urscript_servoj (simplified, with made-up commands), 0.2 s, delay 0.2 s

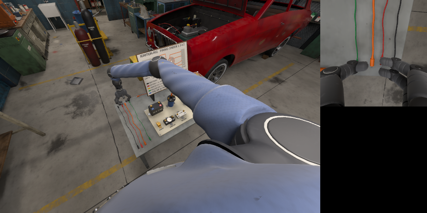R joints 77 7 -104 49 -68 1 39, 932 -4 872, -1 3 -100, -9 100 3, 26, tips 0 -24 159, 15 23 160, -15 24 160. Torso joints 915. Base. Camera 128 -34 1723, 55 -26 -79, -43 -90 0
servoj([1.3415, 0.1176, -1.8224, 0.8633, -1.1919, 0.0250, 0.6845])
rq_move(212)
set_thumb([0.000, -0.024, 0.159])
set_index([0.015, 0.023, 0.160])
set_middle([-0.015, 0.024, 0.160])
set_torso([0.915])
set_base([0.000, 0.000, 0.0000])

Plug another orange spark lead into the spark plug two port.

servoj([1.2870, 0.1456, -1.7813, 0.7693, -1.1309, 0.1644, 0.5567])
set_thumb([0.000, -0.025, 0.159])
set_base([0.000, 0.000, 0.0004])
